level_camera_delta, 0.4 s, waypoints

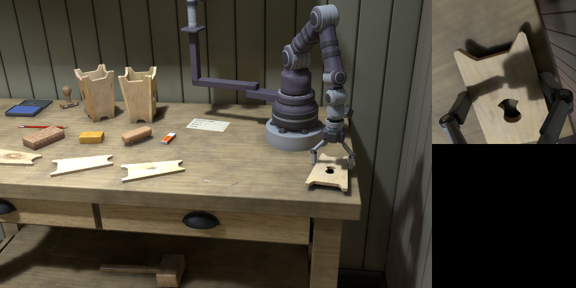R 276 628 1124, 1 100 0, 94 -1 -34, 80. Camera 648, -2 44 90, 100 4 0

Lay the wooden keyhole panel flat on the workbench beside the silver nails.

R366482546500523500486
